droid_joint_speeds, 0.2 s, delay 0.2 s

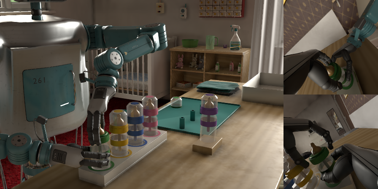R joints 42 46 -65 104 -15 -5 145, 507 -50 875, 6 96 -26, 100 -6 0, 48, tips 16 13 125, 21 75 125, 5 76 125. L joints 103 18 -101 99 68 -49 42, 501 -49 931, 0 1 -100, -64 76 1, 68, tips 16 -5 124, 21 -88 125, 4 -89 125. Torso joints 265. Base. Camera 1260 -578 1291, -71 66 -25, 68 73 -1

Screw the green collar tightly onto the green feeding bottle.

[0.01, 0.00, -0.01, 0.00, 0.00, -0.01, 0.00, 0.65, -0.007, 0.000, 0.000, 0.000, 0.000, 0.000, 0.000, 0.000, 0.000, -0.11, -0.55, 0.11, -0.24, -0.25, -1.39, 1.87, 0.29, 0.000, 0.000, 0.000, 0.000, 0.000, 0.000, 0.000, 0.000, 0.000, 0.000, 0.000, 0.000, 0.00]
